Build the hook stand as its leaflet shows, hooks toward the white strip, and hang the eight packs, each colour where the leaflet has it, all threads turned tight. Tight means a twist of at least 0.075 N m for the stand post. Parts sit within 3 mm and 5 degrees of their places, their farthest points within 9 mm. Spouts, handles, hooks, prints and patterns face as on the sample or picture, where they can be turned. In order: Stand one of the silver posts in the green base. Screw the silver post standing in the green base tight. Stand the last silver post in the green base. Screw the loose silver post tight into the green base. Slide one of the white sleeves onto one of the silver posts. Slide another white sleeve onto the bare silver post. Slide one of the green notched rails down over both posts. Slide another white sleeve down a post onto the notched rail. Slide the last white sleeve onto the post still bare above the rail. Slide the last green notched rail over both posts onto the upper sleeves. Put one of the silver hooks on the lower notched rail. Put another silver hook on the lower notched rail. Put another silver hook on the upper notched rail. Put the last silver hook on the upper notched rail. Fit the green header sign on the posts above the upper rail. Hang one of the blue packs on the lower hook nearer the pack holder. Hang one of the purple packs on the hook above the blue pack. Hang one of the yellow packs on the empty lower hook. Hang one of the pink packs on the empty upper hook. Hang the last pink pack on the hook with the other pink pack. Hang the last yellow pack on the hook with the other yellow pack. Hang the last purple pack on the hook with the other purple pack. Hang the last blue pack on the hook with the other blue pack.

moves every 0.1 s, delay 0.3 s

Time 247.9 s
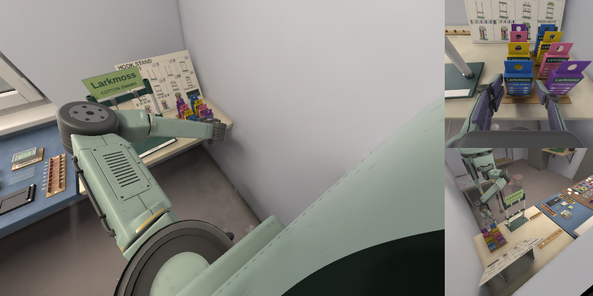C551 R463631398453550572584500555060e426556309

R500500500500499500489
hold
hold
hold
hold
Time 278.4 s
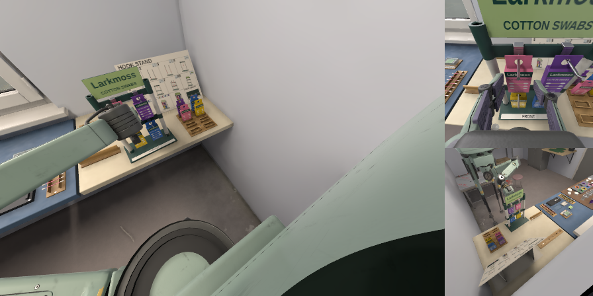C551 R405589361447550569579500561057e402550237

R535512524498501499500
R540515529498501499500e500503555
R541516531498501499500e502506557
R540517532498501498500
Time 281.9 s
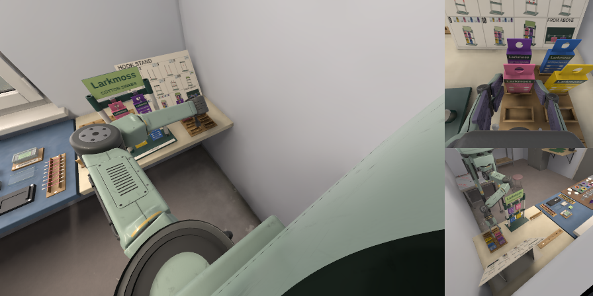C551 R447630421458564564583500555060e423571309

hold
hold
R500490500
R500480499
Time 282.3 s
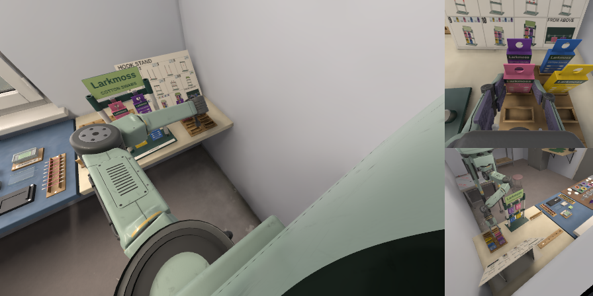C551 R447630421458564564583500555051e423571309

R499473492
R497472482500499500500
R495471470e484482478
R494471460500498501500e480482471
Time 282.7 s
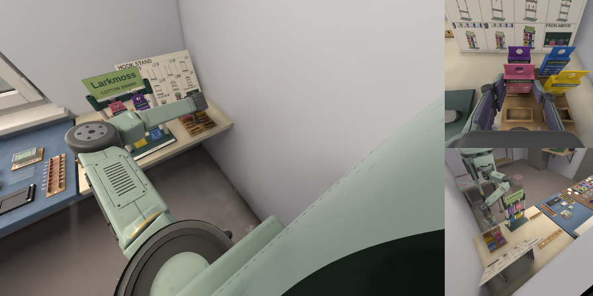C551 R447625421458564564583500555051e423568309

R493473455
R492474453
R490475452500498500500
R489476453
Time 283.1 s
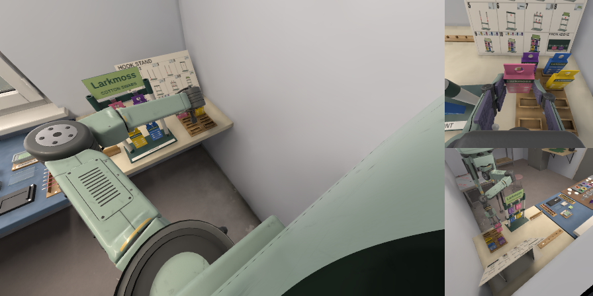C551 R445613407456564564583500556051e417561300

R487477454
R484477453500498500500
R480479455e488489451
R477480457e490492448
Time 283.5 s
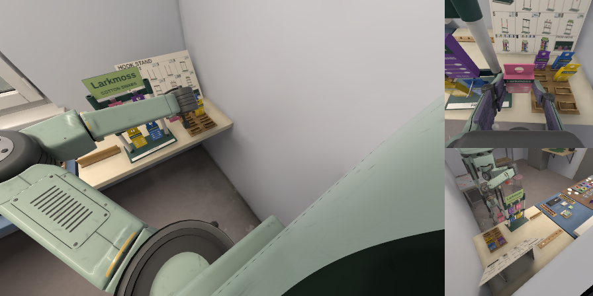C551 R441602387455563563582500558051e409552284

R472481459499499500500e492495445
R468482461
R463486466499499499500
R460490471
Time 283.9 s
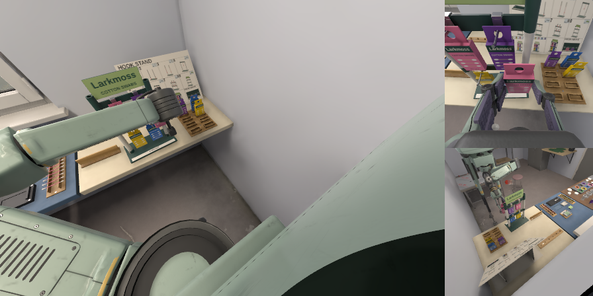C551 R432593368454563563581500559051e404547263

R463493481500498500500
R471496491
R483499500
R492500503
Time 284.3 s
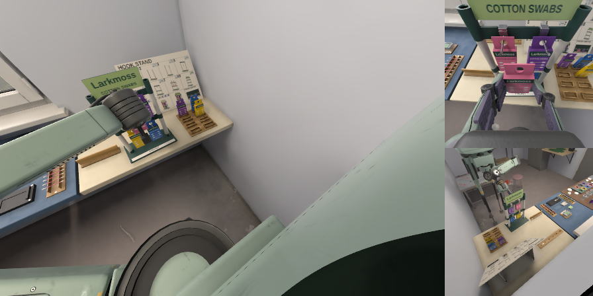C551 R417588354454564562580500560051e403547239

R498500503
hold
hold
hold
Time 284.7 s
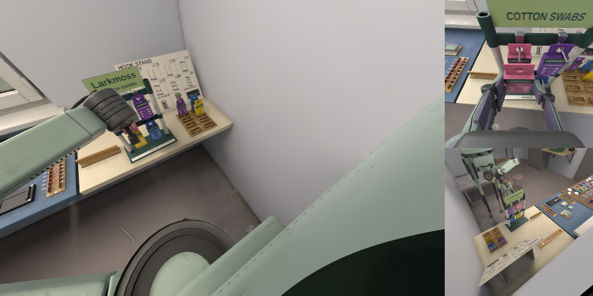C551 R410587354453564561579500561051e403549233

hold
R497500504
R494501508499500499500
R492502511
R492504511
R492504510
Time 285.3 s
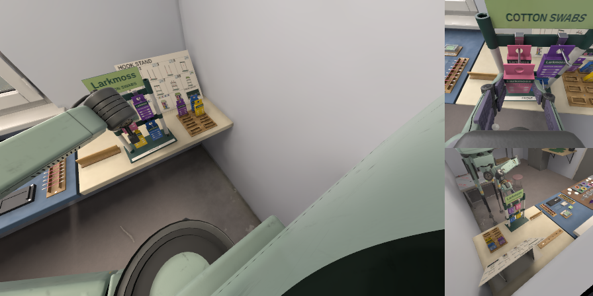C551 R410587355453564561579500561051e403549234

R493504508
hold
R500501501
hold
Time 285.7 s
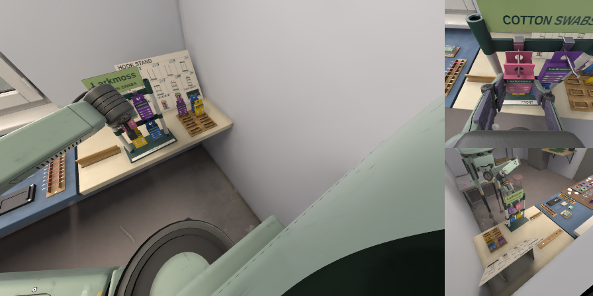C551 R406589360454565560579500561051e402549238

R500500500
R500500500500500500506
hold
R500500500
hold
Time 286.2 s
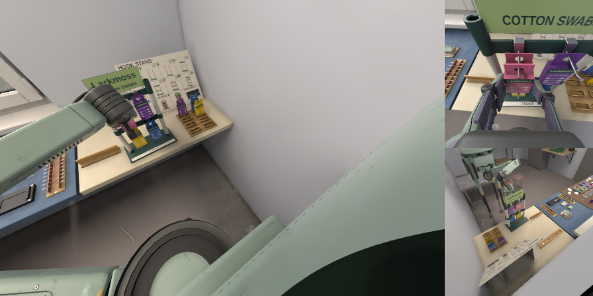C551 R406589360454565561579500561051e402550239

hold
hold
R506499492
R512498484e501501488
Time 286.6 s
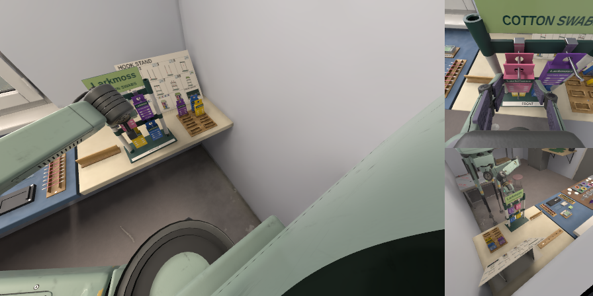C551 R406589360454565561579500561057e402550239

R516498483
R517500489500500500506
R522506503500501500500
R529511516
